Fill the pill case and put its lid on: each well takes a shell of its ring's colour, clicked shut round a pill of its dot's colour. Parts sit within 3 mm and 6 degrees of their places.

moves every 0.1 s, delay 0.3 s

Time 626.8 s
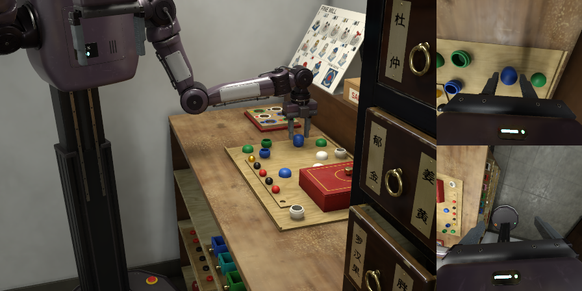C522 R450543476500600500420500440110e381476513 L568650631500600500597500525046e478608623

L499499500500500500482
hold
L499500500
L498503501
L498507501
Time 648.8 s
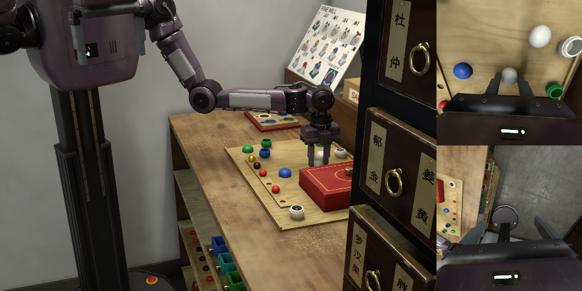C522 R450543476500600500420500440110e381476513 L575653581500600500598500521037e489602608

L481487457
L480495454
L480499454
L480499454
L479499453
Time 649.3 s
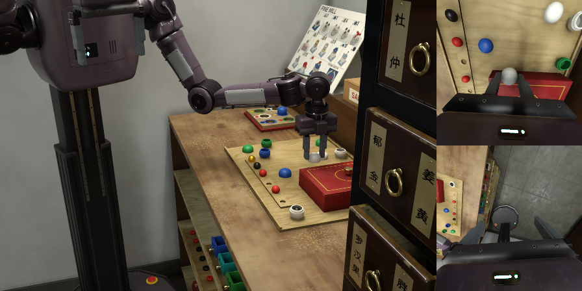C522 R450543476500600500420500440110e381476513 L567639563500600500598500521037e488601604

L479499453
L480500454
L481501456
L483500463
L486500471
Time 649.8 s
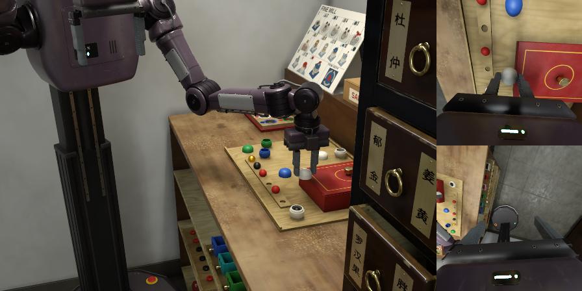C522 R450543476500600500420500440110e381476513 L557639539500600501598500521037e487598593

L491500482
L495500491
L497499497
L498499499
L498499500
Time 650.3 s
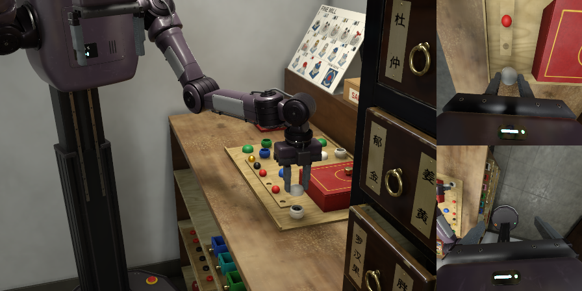C522 R450543476500600500420500440110e381476513 L548640519500600501598500521037e486594583

L499499500
L499499500
hold
hold
hold
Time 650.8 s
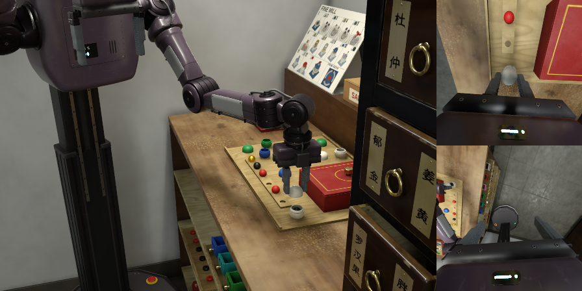C522 R450543476500600500420500440110e381476513 L548640517500600500598500521037e486593582

hold
hold
L499499502
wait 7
L498499501
L499501500
L500503498
L501506496
L500511496
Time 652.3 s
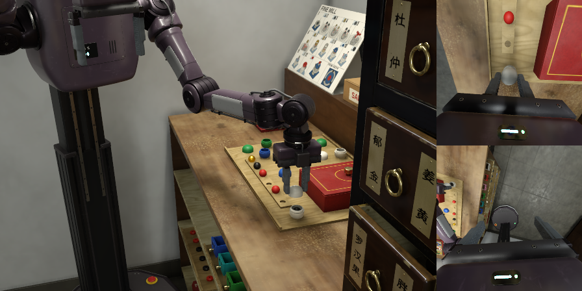C522 R450543476500600500420500440110e381476513 L548640517500600500598500521037e486593583

L500513497
L500511499
L499509500
L499506501
L499504501
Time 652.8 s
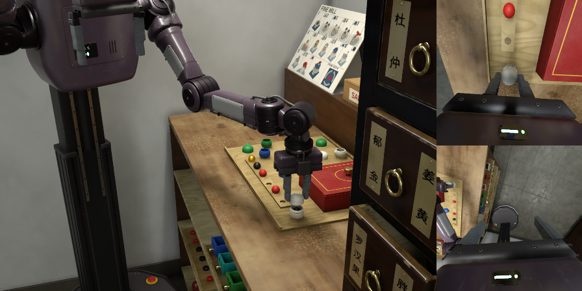C522 R450543476500600500420500440110e381476513 L548646515500600500598500521037e486592580

L499503501
L498503501
L498502501
hold
L499500501
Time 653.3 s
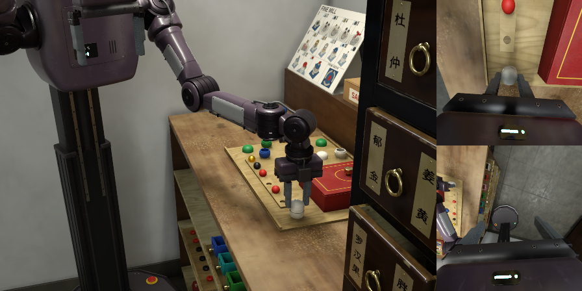C522 R450543476500600500420500440110e381476513 L548650515500600500598500521037e486591580

hold
hold
L499499501500500500509
hold
hold
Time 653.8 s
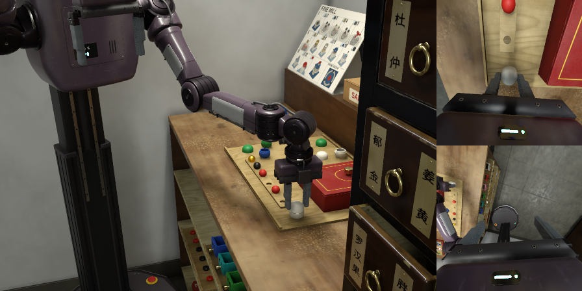C522 R450543476500600500420500440110e381476513 L548651515500600500598500521037e486591579

hold
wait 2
L498495501499500499474
L498486502
L498484502500500500500
L499490501
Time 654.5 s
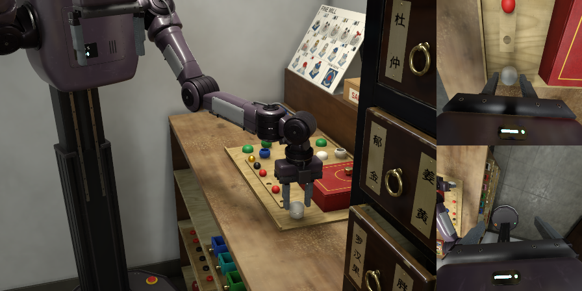C522 R450543476500600500420500440110e381476513 L548651515500600500598500521046e486591579

hold
hold
L499499501500500500493
hold
L499501501
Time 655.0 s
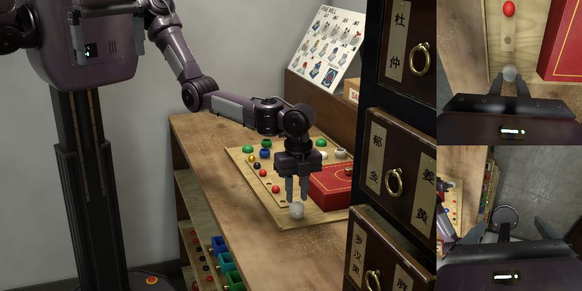C522 R450543476500600500420500440110e381476513 L548646515500600500598500521027e486592580

L499505501
L499509501
L499511501
L498515502
L498519502
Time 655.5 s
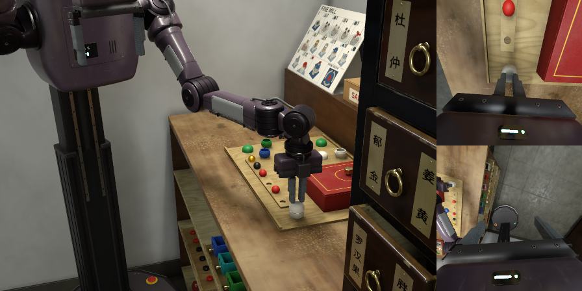C522 R450543476500600500420500440110e381476513 L548647515500600500598500521014e486592580

L498521502
L498522503e500502501
L498517503
L498509503
L498501503501500501528
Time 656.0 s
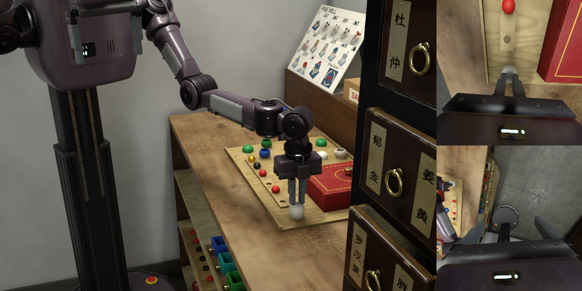C522 R449543477500600500420500440110e382476513 L548648515501600499598499521014e486591579

L498496503
L497493503500500500534
L497493503
hold
hold
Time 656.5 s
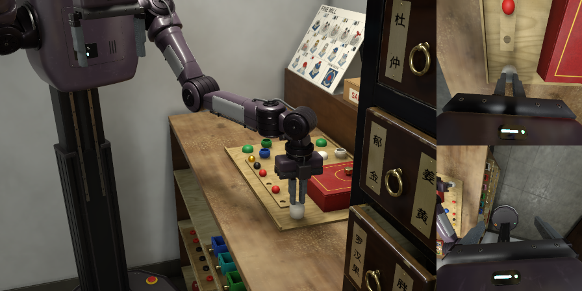C522 R451544476500600501420500440110e382476513 L549647514500600500598500521019e486592580

L499502500
L500508500
L499511500
L499509501
L498506501
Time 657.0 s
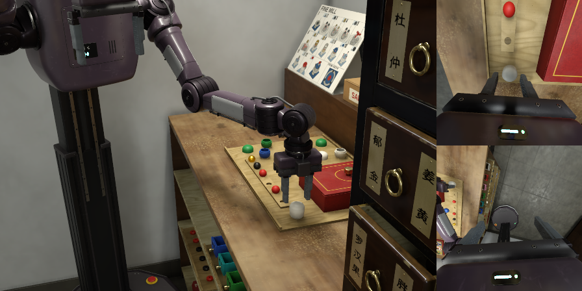C522 R450543476500600500420500440110e381476513 L548646515500600500598500521048e486592581

hold
hold
L499499501500500500488
hold
hold
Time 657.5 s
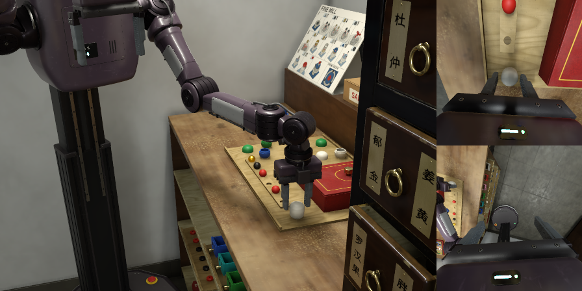C522 R450543476500600500420500440110e381476513 L548651515500600500598500521048e485592580

hold
hold
L499496501
L499493501
L499487501
L499481501
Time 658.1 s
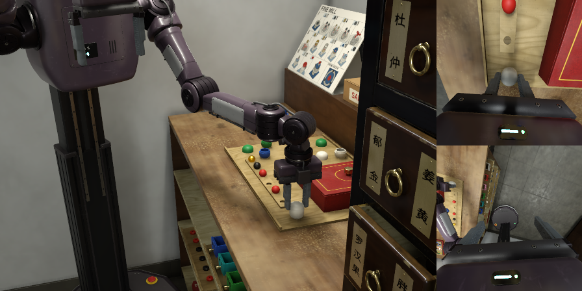C522 R450543476500600500420500440110e381476513 L548651515500600500598500521037e485592580

L499480501
L499483501
L499489501
L499494501
L499497501
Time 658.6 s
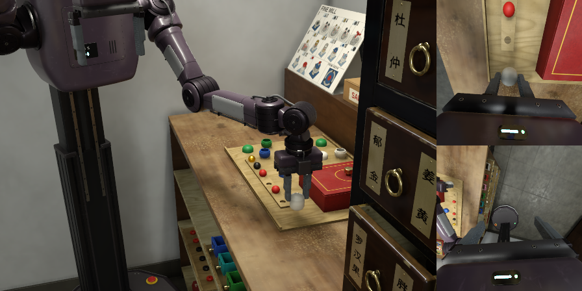C522 R450543476500600500420500440110e381476513 L548644515500600500598500521037e486592581

hold
hold
L499497510
L499495521
L499494534
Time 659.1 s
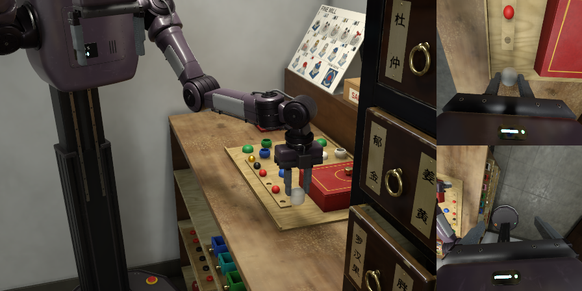C522 R450543476500600500420500440110e381476513 L548641515500600500598500521037e487592581

L500492546
L501491552
L501491554
L500492555
L500493554e490511527
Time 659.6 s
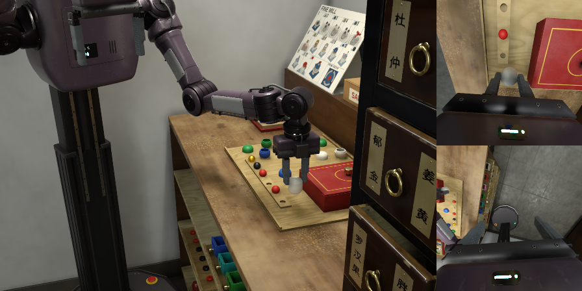C522 R450543476500600500420500440110e381476513 L549639526500600500598500521037e485599591

L501495555e488510524
L500498555
L500499555
L500499555
L500500554
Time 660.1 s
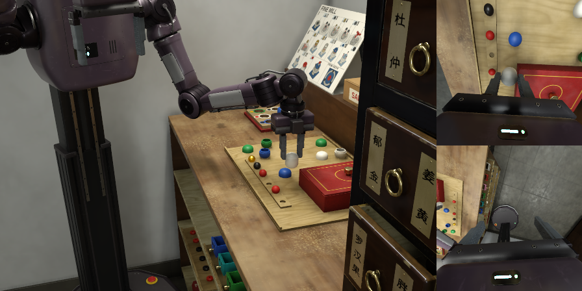C522 R450543476500600500420500440110e381476513 L550634556500600499598500521037e480607609

L501500554
L500499554
L500499554
L500499554
L500499555
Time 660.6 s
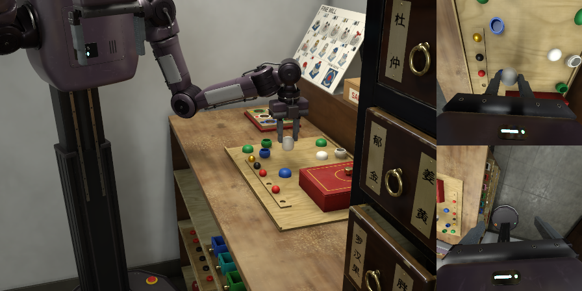C522 R450543476500600500420500440110e381476513 L552634586500600499598500521037e473610620

L500499554
L500500554
L501500554
L501499555
L500499555
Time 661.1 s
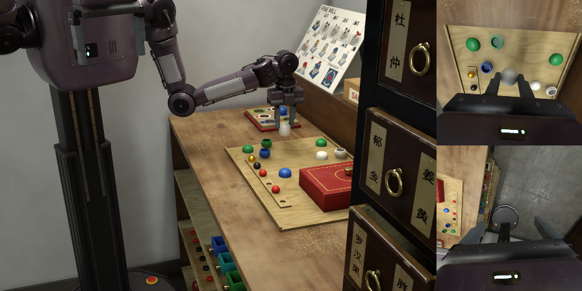C522 R450543476500600500420500440110e381476513 L553634620500600499598500521037e469610626

L500499554
L500499554
L500499554
L500499554
L500499554
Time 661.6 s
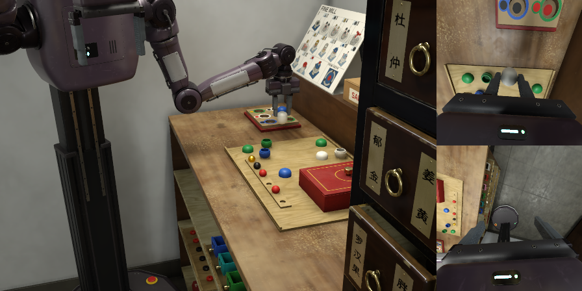C522 R450543476500600500420500440110e381476513 L555635650500600499598500521037e472609630

L500499554
L500499554
L500498555
L500498555
L500499554
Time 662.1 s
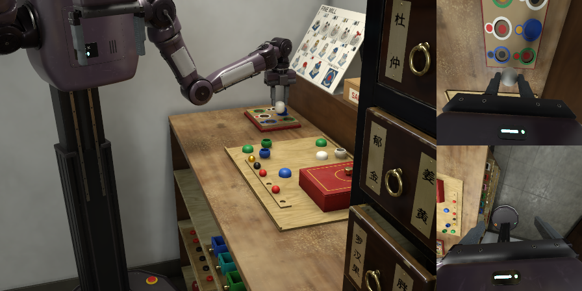C522 R450543476500600500420500440110e381476513 L557635681500600499598501521037e481604639

L500500552
L500503545
L500506535
L499506522
L499505512
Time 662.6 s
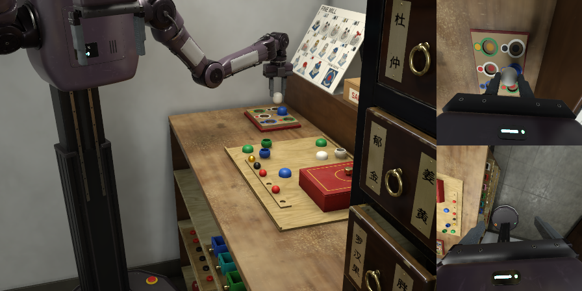C522 R450543476500600500420500440110e381476513 L558635711500600499598501521037e490593653

L499503505
L498500502
L498499501
hold
hold
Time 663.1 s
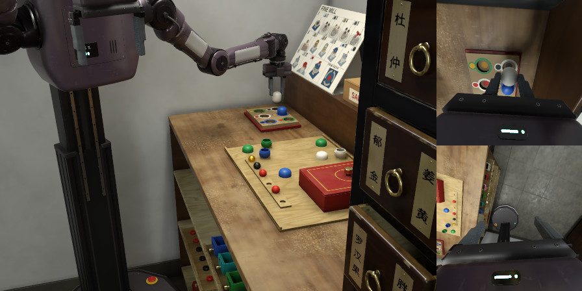C522 R450543476500600500420500440110e381476513 L559639722500600499598500521037e494586659

hold
hold
hold
L499499499
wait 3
L497506500
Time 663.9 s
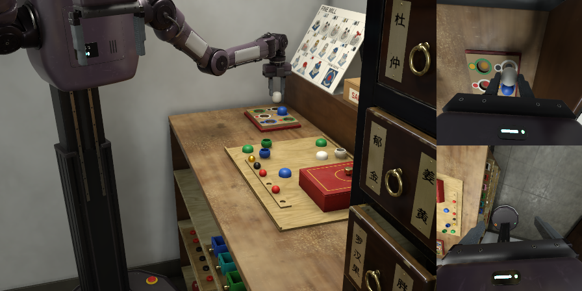C522 R450543476500600500420500440110e381476513 L559639722500600500598500521037e494586659

L497514500
L497517500
L498516500
L498513500
L499509500
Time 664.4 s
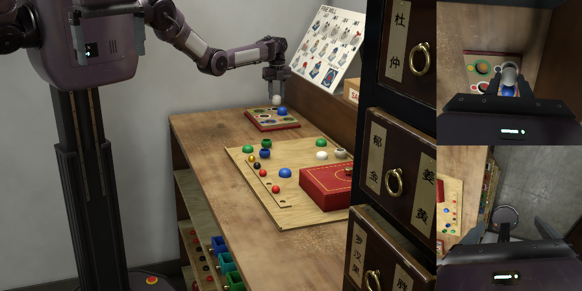C522 R450543476500600500420500440110e381476513 L558642722500600500598500521037e494586659

L499505500
L498502500500500499509
L498501500
hold
hold
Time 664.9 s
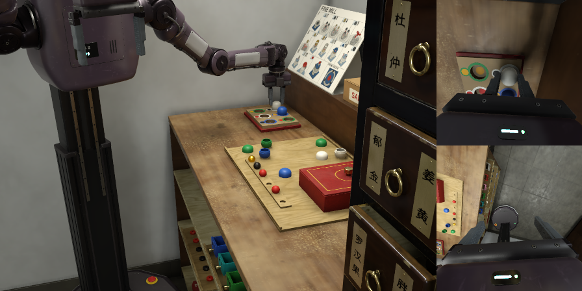C522 R450543476500600500420500440110e381476513 L558649722500600500598500521037e494586659

L499497499
L498491499
L498485498500500500490
L496483492
L494485483
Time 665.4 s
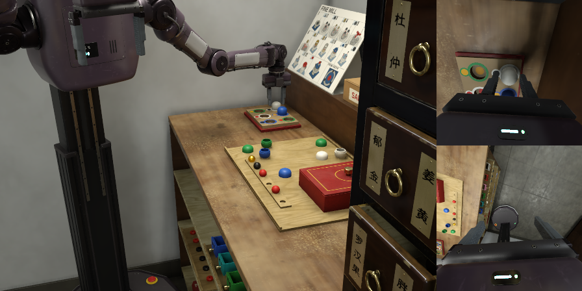C522 R450543476500600500420500440110e381476513 L558649722500600500598500521046e494586659

L491491470
L488497458
L486500452
L486500450
L486500450
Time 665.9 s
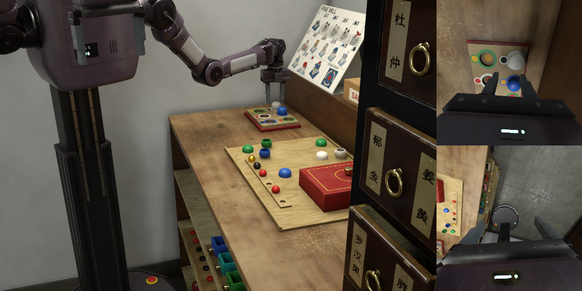C522 R450543476500600500420500440110e381476513 L555642712501600500598499521046e489594653

L486501450e477517472
L486502450e477514473
L486502450e475512476
L486502451e474509479
L486502451e474507482
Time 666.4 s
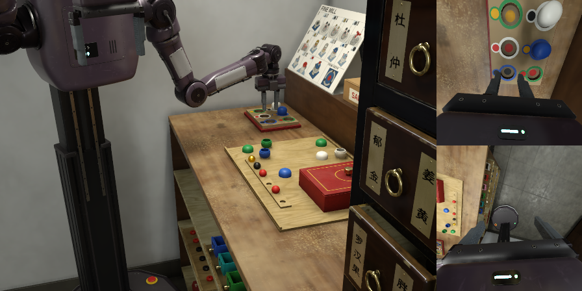C522 R450543476500600500420500440110e382476513 L548642684501600500598499521036e475607637

L486502451e474506485
L485502451e474504487
L486501451e475502490
L486501451e476500493
L486502451e478499496
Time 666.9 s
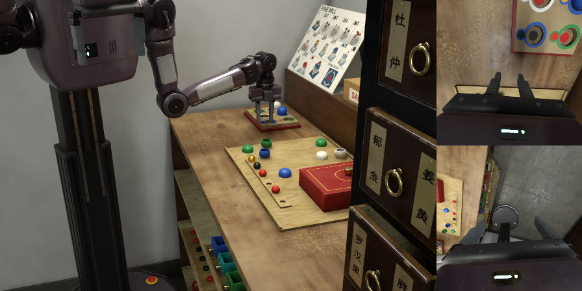C522 R450543476500600500420500440110e382476513 L541644659501600500598499521036e459612626

L486502451e480499499
L486502451e483499502
L486501451e486498504
L487501452e491498506
L487502454e495498507
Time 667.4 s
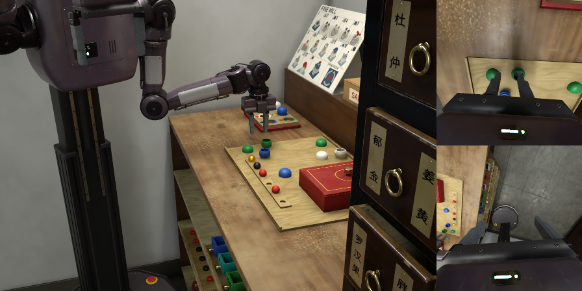C522 R450543476500600500420500440110e382476513 L532645629501600500598499521036e445612624

L489501460e499499506
L491500469e502500504
L494500480e503500502
L496500489
L498500495
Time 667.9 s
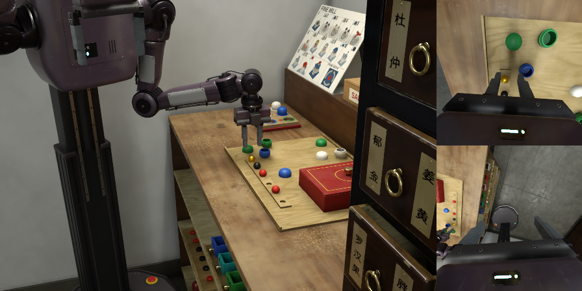C522 R450543476500600500420500440110e382476513 L525646604500600500598500521036e440611628

hold
L499499499
hold
hold
hold
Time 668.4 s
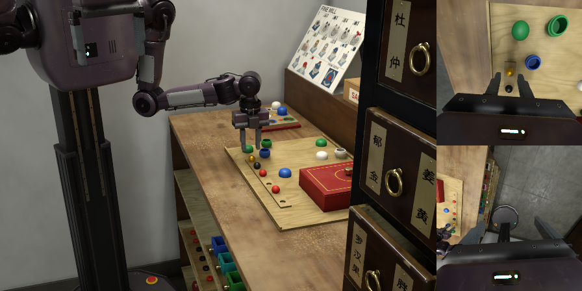C522 R450543476500600500420500440110e382476513 L524646599500600500598500521036e440611629

hold
hold
L499500502
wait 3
L499506500
L500513500500500501500
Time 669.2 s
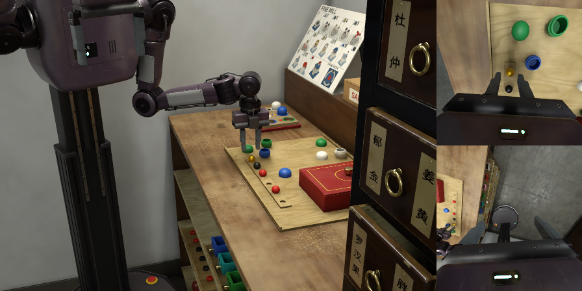C522 R450543476500600500420500440110e382476513 L524646600500600500598500521036e440611628

L500516500
L500515500
L499511501
L499507501
hold
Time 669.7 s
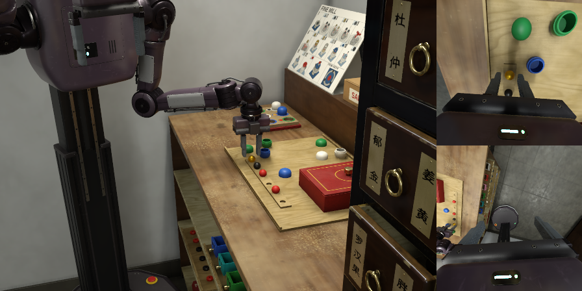C522 R450543476500600500420500440110e382476513 L524651599499600500598501521036e440611628

hold
L499499500500500499485
hold
hold
hold
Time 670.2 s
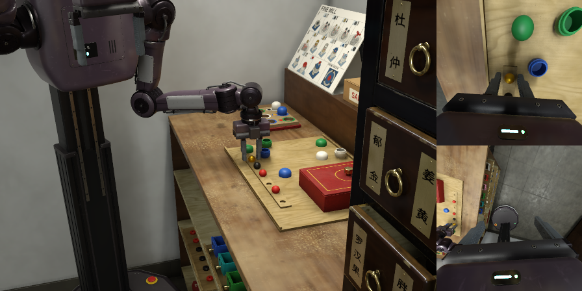C522 R450543476500600500420500440110e382476513 L524655599499600500598501521036e439611627

hold
hold
L498498501500500500497
L499493501
L500486503
L505479512
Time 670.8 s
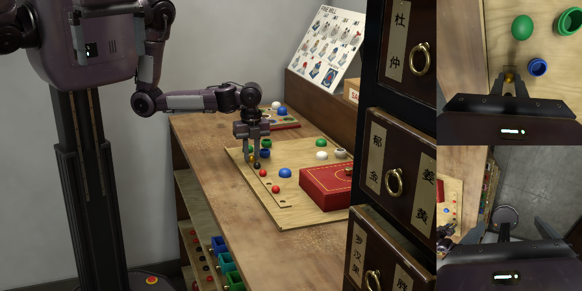C522 R450543476500600500420500440110e382476513 L524655599500600500598500521023e439611627

L509477523
L514483533
L517491540
L518495542
L517496541
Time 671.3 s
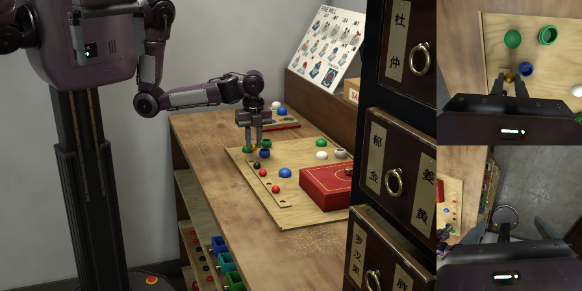C522 R450543476500600500420500440110e382476513 L528646606500600500598500521023e441611627

L514496535501500500500
L510497527
L506498517
L502498508
L500499504
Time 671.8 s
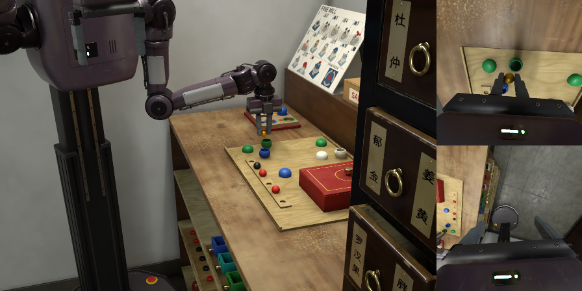C522 R450543476500600500420500440110e382476513 L538644627500600500598500521023e450612624

L500499503
hold
hold
hold
hold
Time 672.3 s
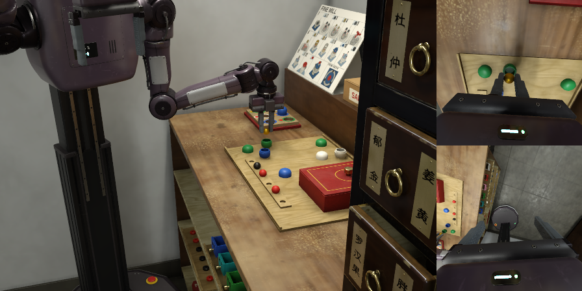C522 R450543476500600500420500440110e382476513 L539644631500600500598500521023e452612625

hold
L499505501
L499511501
L499513501
L499513501
L499509500
L498505500499500500511
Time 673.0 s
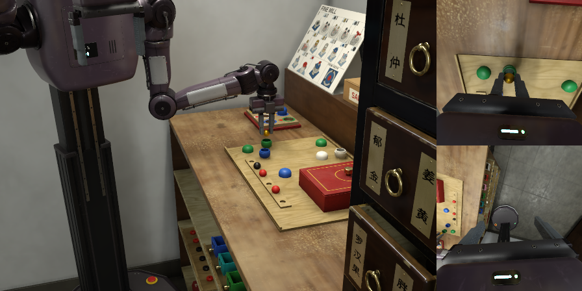C522 R450543476500600500420500440110e382476513 L540646631500600500598500521023e452612624

L498502500
hold
hold
hold
hold
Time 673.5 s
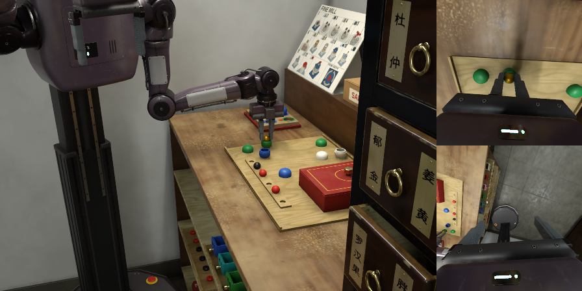C522 R450543476500600500420500440110e382476513 L539651631499600500598501521023e451612623

L499498500
L496493499
L493490498
L494493498
hold
L498498500500500500514e500500509
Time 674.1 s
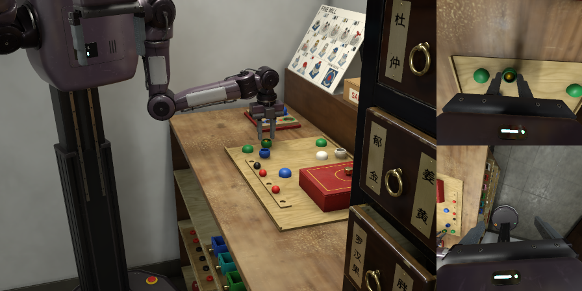C522 R450543476500600500420500440110e382476513 L539650631500600500598500521034e451612623

L489497495e491499510
L475496489
L469496486
L470496487e473495507
L478497491e481496507
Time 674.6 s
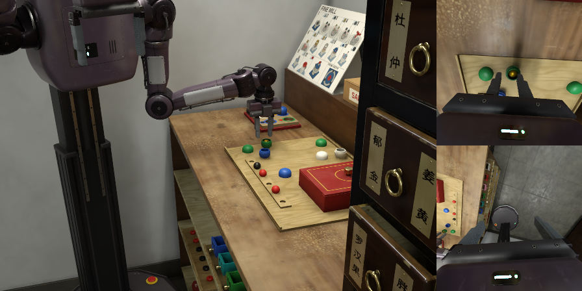C522 R450543476500600500420500440110e382476513 L537648630500600500598500521034e448612626

L487499495500500500500
L494500497
L497500499
hold
hold
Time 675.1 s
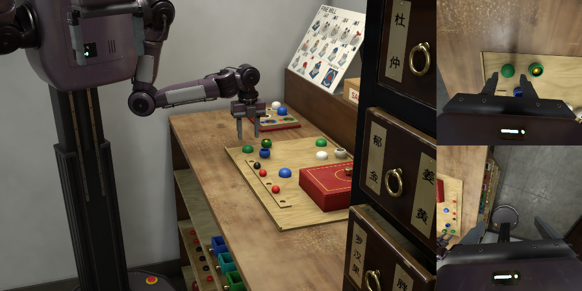C522 R450543476500600500420500440110e382476513 L523646624500600500598500521048e436610628

hold
L498507500
L499515500
L499518500
L499516500
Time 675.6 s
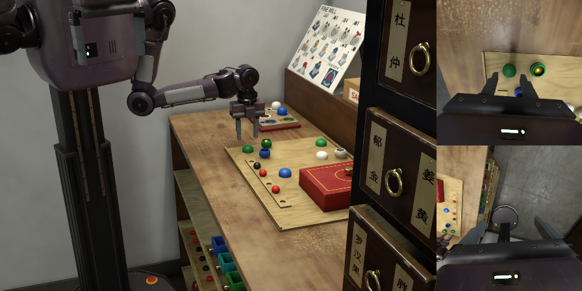C522 R450543476500600500420500440110e382476513 L523646624500600500598500521048e435610629

L499512501
L499507501
hold
L499500500
L499500500500500500488
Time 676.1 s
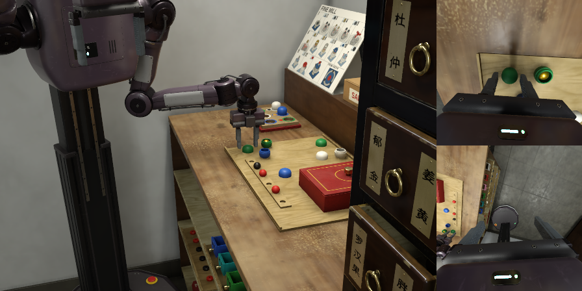C522 R450543476500600500420500440110e382476513 L523654624500600500598500521048e434610626

hold
L499499501
hold
L499497500
L500490501
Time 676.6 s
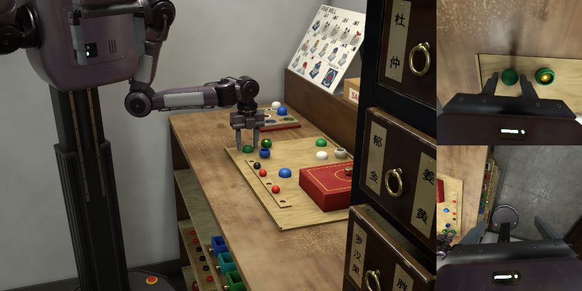C522 R450543476500600500420500440110e382476513 L523656624500600500598500521045e433610626

L503482503
L514475510
L525473516
L529477518
L527483517
